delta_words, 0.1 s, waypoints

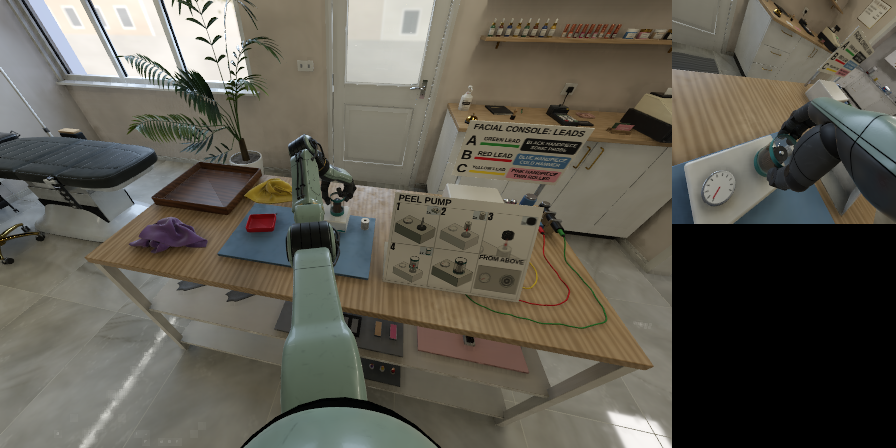R 4 545 762, 0 100 0, 90 0 44, 53, tips 20 20 149, 31 92 150, 8 92 150, -13 49 79. Camera 691, 0 66 75, 100 0 0

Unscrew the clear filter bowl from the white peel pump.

R up 1 tipaway 0 close 7t500504500i500495500m500499500r500500500
